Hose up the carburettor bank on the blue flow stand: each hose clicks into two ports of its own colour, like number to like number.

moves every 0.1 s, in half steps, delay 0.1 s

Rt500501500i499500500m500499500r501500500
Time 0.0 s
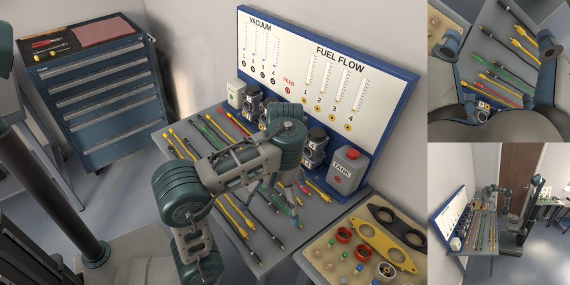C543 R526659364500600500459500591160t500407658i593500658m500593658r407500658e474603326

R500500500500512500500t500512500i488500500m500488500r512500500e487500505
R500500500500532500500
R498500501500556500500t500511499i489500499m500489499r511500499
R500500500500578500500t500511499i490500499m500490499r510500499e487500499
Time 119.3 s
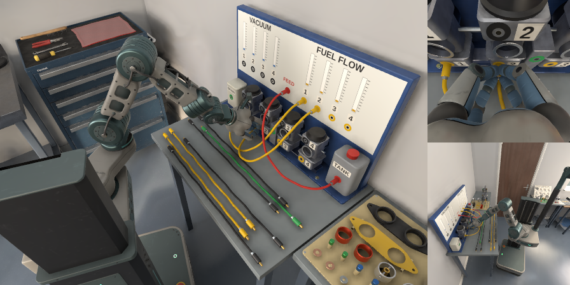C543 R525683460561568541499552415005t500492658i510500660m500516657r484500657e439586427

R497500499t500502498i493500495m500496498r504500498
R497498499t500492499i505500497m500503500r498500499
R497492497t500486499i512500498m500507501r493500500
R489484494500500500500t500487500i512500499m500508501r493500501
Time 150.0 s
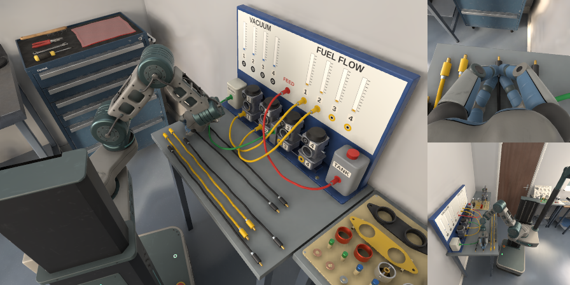C543 R456693483455569556586551507006t500491660i511500660m500516657r485500657e450594429

Rt500510495i486500492m500492497r508500497
hold
hold
hold
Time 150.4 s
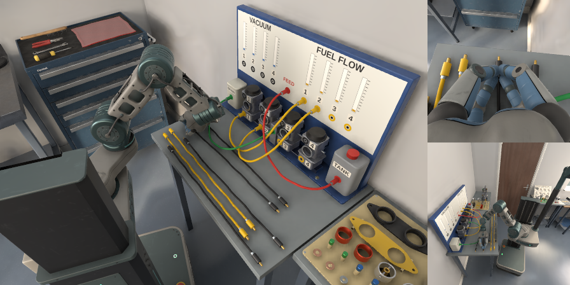C543 R456693483455569556586551507005t500491659i511500660m500515657r485500657e450594429

hold
hold
R499474503
R501444502
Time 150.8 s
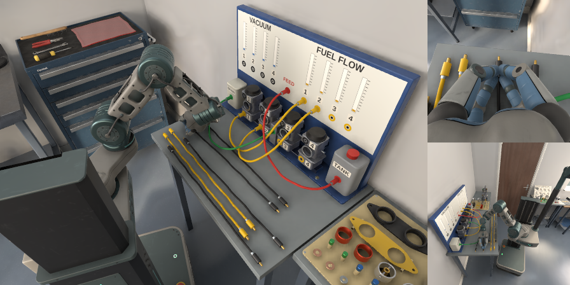C543 R456692483455569556586551507005t500491659i511500660m500515657r485500657e450594429

R500418500
R502406495498502501500
R508398488496508500500
R514394481493512499500
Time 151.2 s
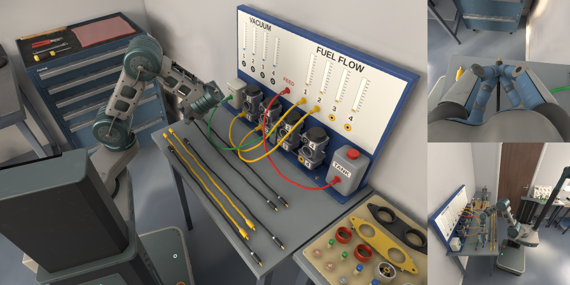C543 R457675482456570556586550505004t500492659i510500660m500515657r485500657e442587428

R518394475491516499500
R524396470488522498500
R533398466488528497500
R542404465486536497500e471478469
